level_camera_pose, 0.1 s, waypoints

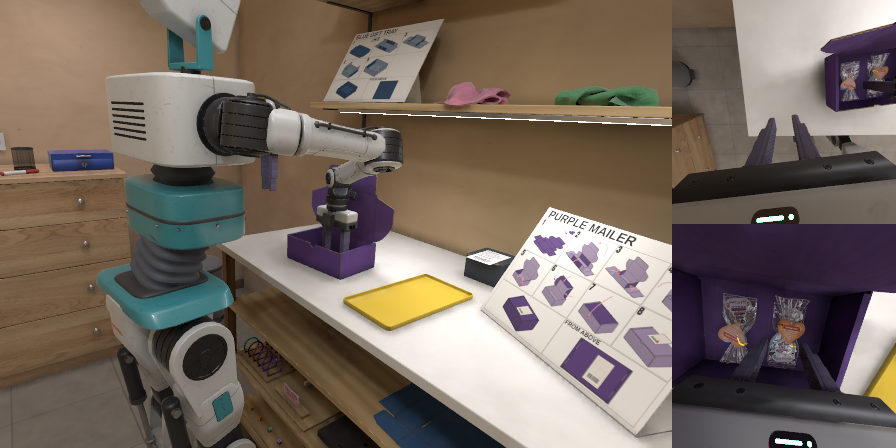R 15 437 1161, -1 100 0, 71 1 -70, 60. L -219 249 1361, 0 100 0, 72 0 -69, 30. Base. Camera 459, 1 26 96, 100 -5 0
R504609540499600500571501430060 L445562590500600500572500431030 B500500500

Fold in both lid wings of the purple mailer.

R504609540500600500572500430060
